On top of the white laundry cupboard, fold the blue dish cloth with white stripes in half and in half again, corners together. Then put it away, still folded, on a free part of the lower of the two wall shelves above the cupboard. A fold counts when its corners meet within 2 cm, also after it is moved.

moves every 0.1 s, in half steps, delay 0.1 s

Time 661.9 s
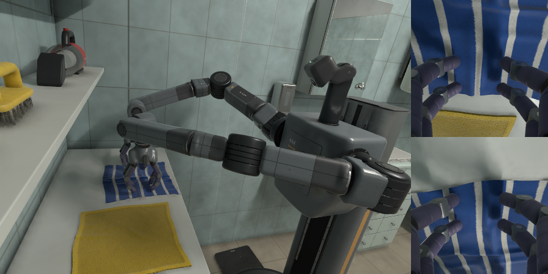C520 R431635512501600501596499527056t522462676i522538676m478537676r478462676e522536553 L450635466500600500591500541056t522537676i522462676m478463676r478537676e535561403

hold
R502506501 L498506499
hold
hold
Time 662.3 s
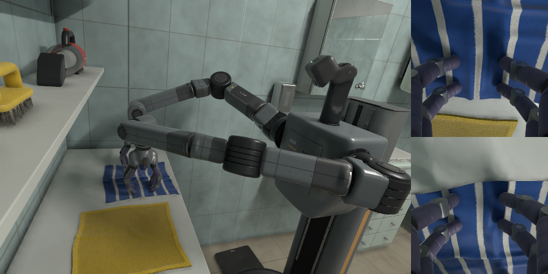C520 R431637512500600500596500527056t522462676i522538676m478537676r478462676e522537553 L450637466500600500591500541056t522537676i522463676m478463676r478538675e535562403

Lm500499501r500501501
R500506503 L500506497i500499501
R499506504 L501506496
R499506507 L501506493m500498501
R498506509 L501508493
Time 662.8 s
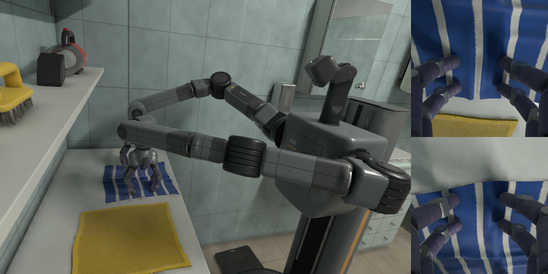C520 R431637512500600500596500527056t522462676i522538676m478537676r478462676e522537553 L450637466500600500591500541056t522537676i522462676m478463676r478538676e535561402

hold
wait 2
Rr500499501
Rt500505500i500495500m500496500r500504500 Lt500495500i500506500m500505500r500495500
Rr500505500
